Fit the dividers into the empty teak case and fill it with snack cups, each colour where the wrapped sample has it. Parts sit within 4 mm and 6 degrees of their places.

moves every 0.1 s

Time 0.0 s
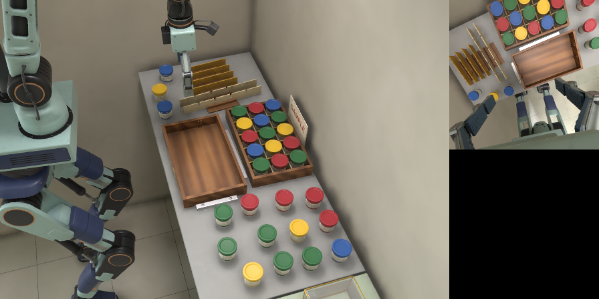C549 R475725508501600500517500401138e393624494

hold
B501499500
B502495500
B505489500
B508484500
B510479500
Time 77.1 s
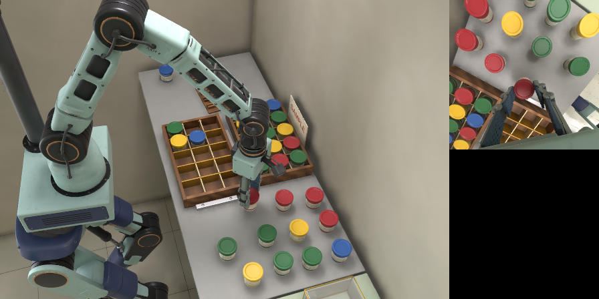C549 R519761437501600500452501412048e454634443

R491468508
R481479517
R471491525
R466498529
R464500530
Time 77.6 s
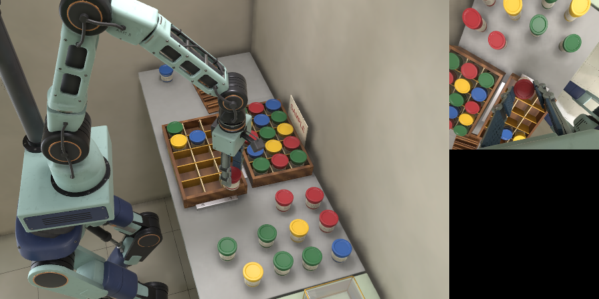C549 R507754447501600500452500412048e439627445

R463501532500500501500
R463500532
R463500532
R463500531
R463500531
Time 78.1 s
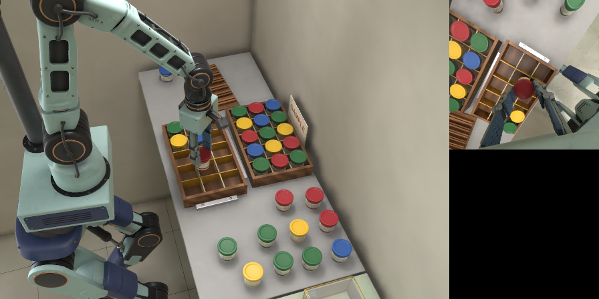C549 R484754467501600500452500412048e425623447

R465500530
R471501525
R476501520
R487500511
hold
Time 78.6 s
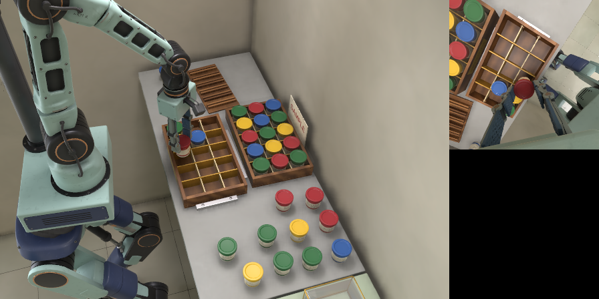C549 R472754477501600500452500412048e417622447

R500500500
hold
R500502500
R501511500
R501521500
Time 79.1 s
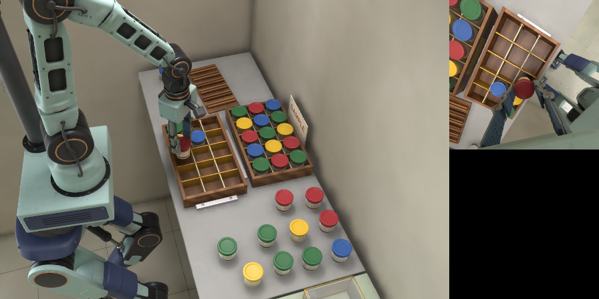C549 R473758477500600500452500412048e419623447

R500526500501500500500
R500524499
R500519499
R500513500
R499507500
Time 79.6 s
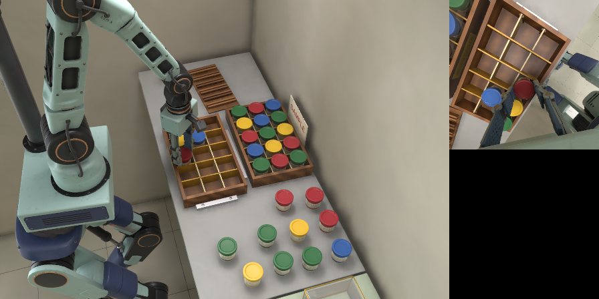C549 R473768477500600501452501412048e430625452

hold
R500501500
R500501500500500500500
R500501500500500500513
hold
hold
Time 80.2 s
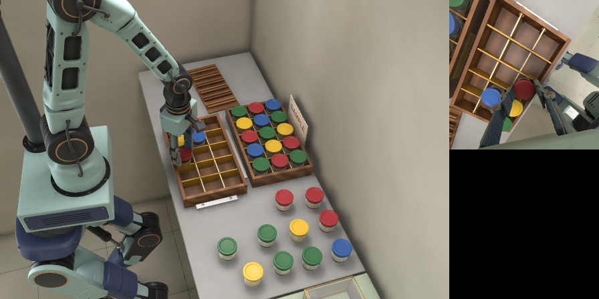C549 R472768477501600501452501412051e430625452

hold
R500497500
R502486499
R506475497
R516477492
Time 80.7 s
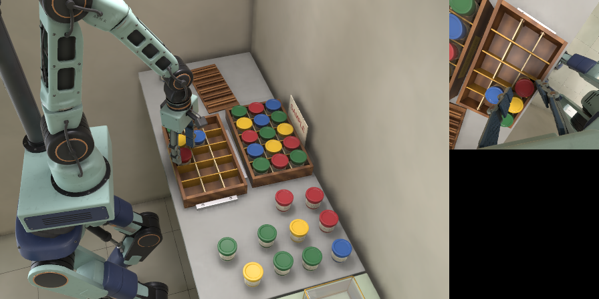C549 R474763476501600501452501412061e425624450

R528485487
R537494482
R542499479
R543501478
R543500478
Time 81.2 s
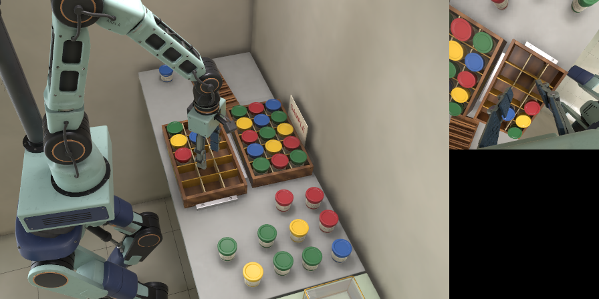C549 R493759466500600501452501412061e434626449

R544500478
R543500478e529510494
R544500477
R544500477
R545501478
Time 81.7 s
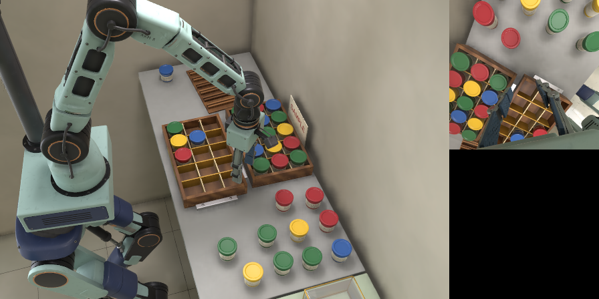C549 R517759453500600501452501412061e451632446

R544501478
R544502478
R542503479
R533507483
R523510488
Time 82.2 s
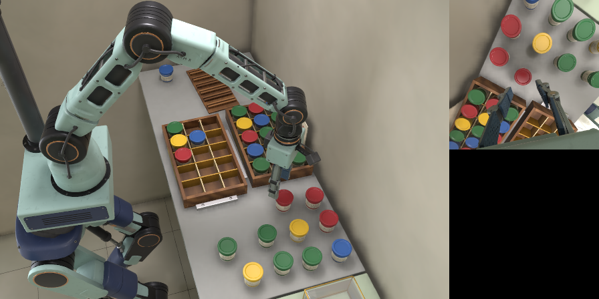C549 R540760442499600501452500412061e466642442

R512507494
hold
hold
hold
R500508499
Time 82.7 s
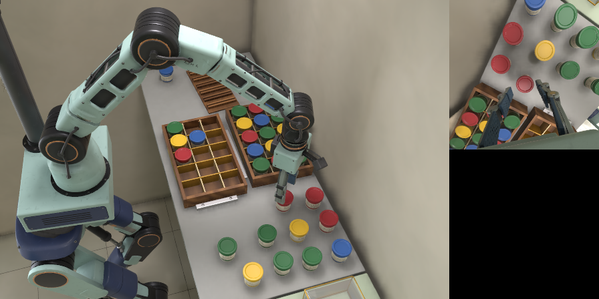C549 R543762440500600500452500412061e469644442

R499516498
R499519498
R499516499
R499509500
hold
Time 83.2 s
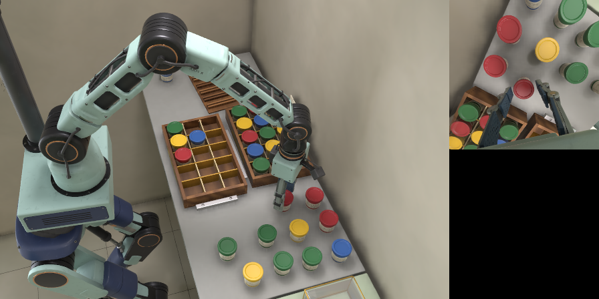C549 R542770439500600500452500412061e472647442

hold
R500500500500500500484
hold
hold
hold
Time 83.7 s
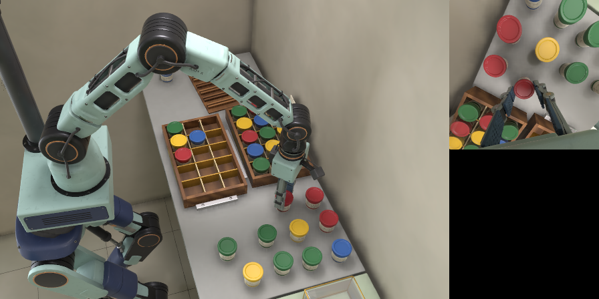C549 R542770440500600500452501412048e472647442

R500497500
R500482500
R500467501500500500496
R495462506
R488468512
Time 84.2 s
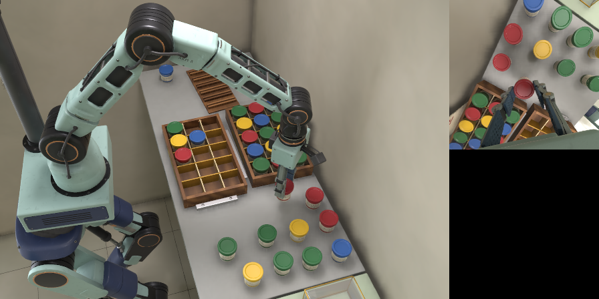C549 R541756441501600500452501412048e466642442

R478481523
R469493533
R465499537499500500500
R463500538
R462500538
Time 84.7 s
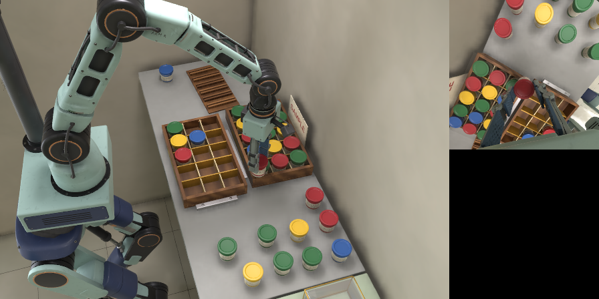C549 R525753458501600499452500412048e453633449

R462500539
R464500538
R464500538
R463500538
R463500538
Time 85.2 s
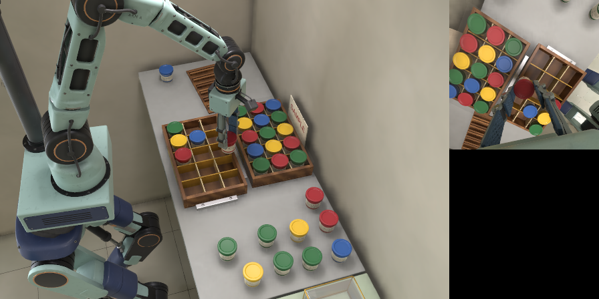C549 R503753482501600500452500412048e441628454

R464500538
R464500538
R463501538
R464500537
R468500532500500501500
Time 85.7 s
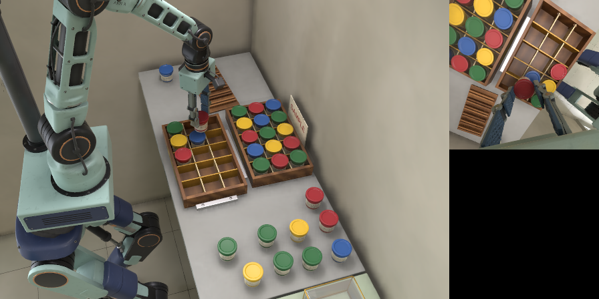C549 R483754503501600500452500412048e433626458

R477500524
R488500514
R496500505
hold
hold
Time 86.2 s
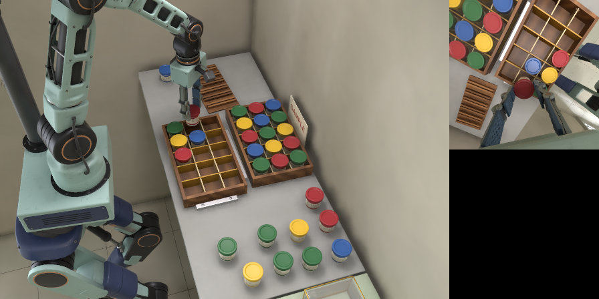C549 R478754508500600500452500412048e431626460

R500512499501500500500
R500523499
R500527500
R500525500
R500520500
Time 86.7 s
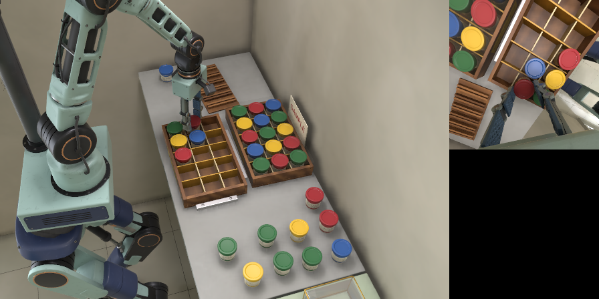C549 R478765508500600500452500412048e438629465

R500513500
R500506500
R500502500
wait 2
R500502500500500500513
hold
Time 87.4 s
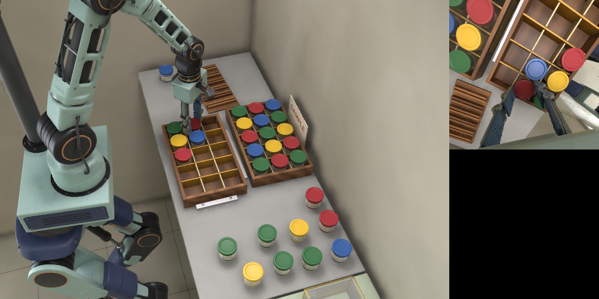C549 R478768508500600501452501412048e440631466

hold
hold
R499499500
hold
R500492499
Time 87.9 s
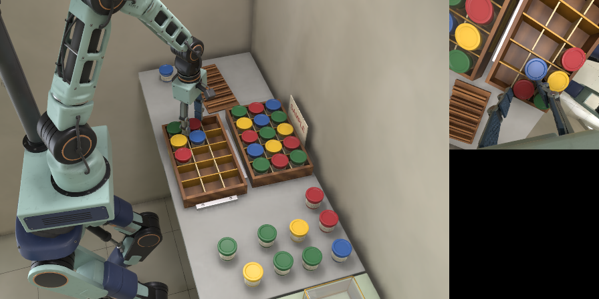C549 R478768508500600501452501412061e440631467

R502478496
R504474487
R506481473
R510491461
R512496454
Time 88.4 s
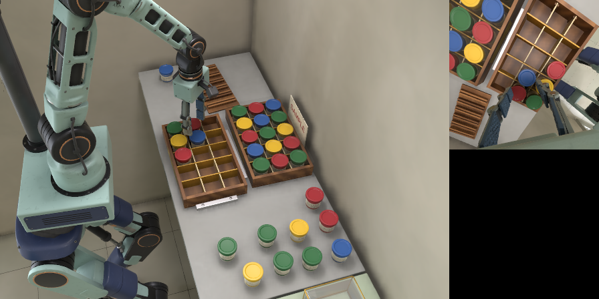C549 R481759497501600501452501412061e432626457

R513499450
R513501449
R513501450
R513500450
R513500449
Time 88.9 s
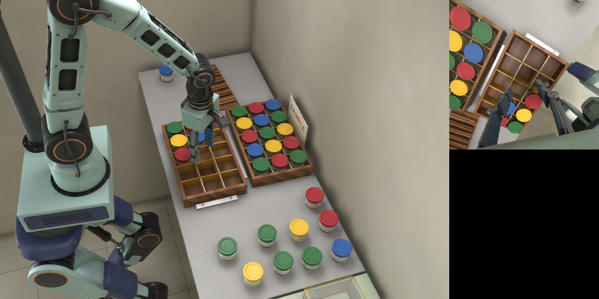C549 R488759469500600501452501412061e430625449

R513500449
R513500451
R513500450
R512500451
R513500450
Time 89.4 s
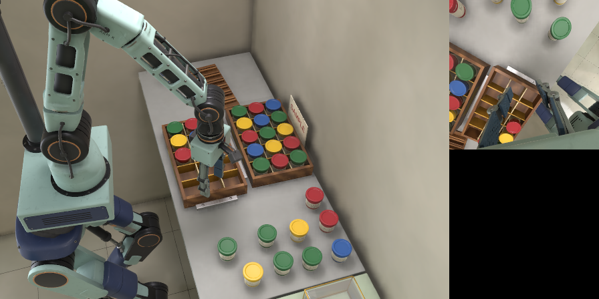C549 R494759441500600501452501412061e434625443

R514500449
R513500450
R512501450
R513502450
R512505456
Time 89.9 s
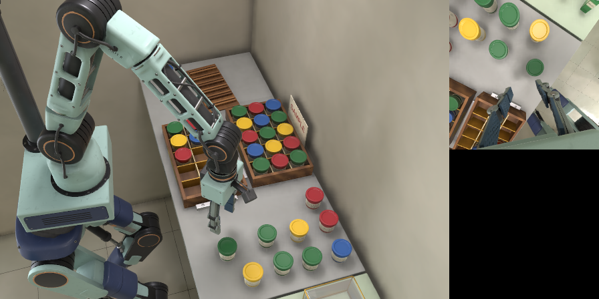C549 R501759413500600501452501412061e442628436

R509509467
R505509480
R502505491499500499500
hold
hold
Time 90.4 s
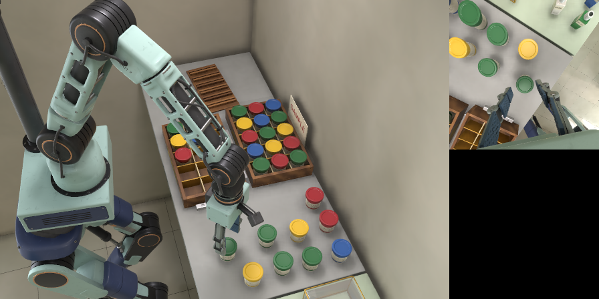C549 R504762402500600500452501412061e447631432

hold
R500509500
R499517499
R499518499
R499514500
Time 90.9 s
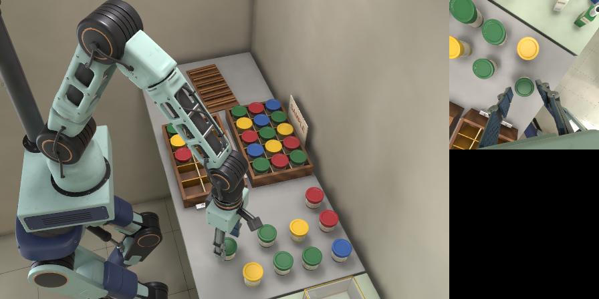C549 R504768402500600500452500412061e451633430

R499509500
hold
R500500500
hold
R500500500500500500484
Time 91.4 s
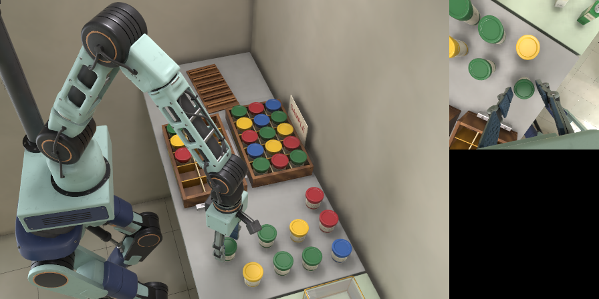C549 R503770402501600500452500412060e452634430

hold
hold
hold
R500497500
R500483500500500500495
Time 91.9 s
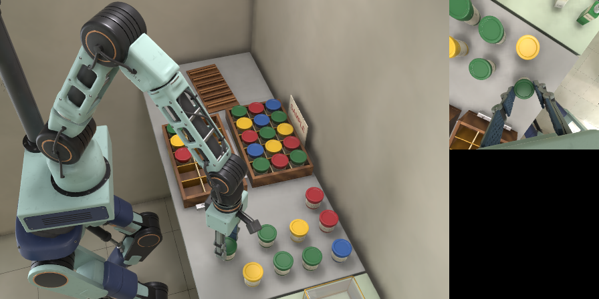C549 R503769402500600500452500412048e452633430

R500467501
R499463507
R497469516
R493482531
R490494543
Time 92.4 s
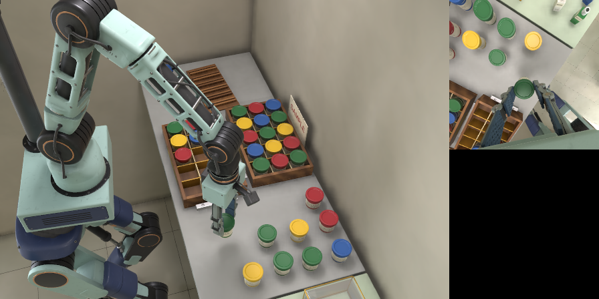C549 R502754410501600500452501412048e439627436

R489499549
R488500552
R488500552
R488500550
R488500551
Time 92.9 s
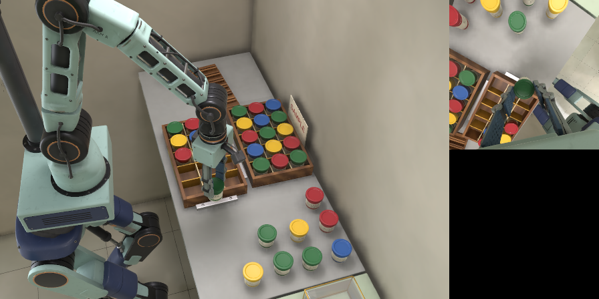C549 R496754438501600499452500412048e430624443

R488500551
R488501551
R488501550
R489500551
R489500550
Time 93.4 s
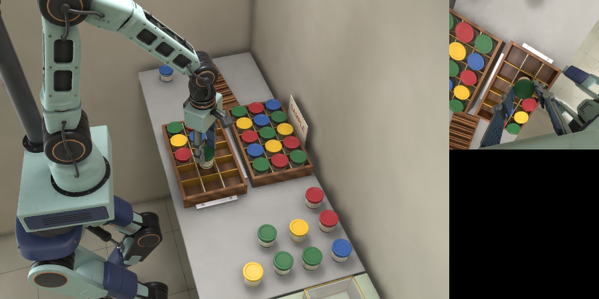C549 R489754469501600500452500412048e427624448

R490500543500499501500
R492500533
R496500518501500500500
R499500506
hold
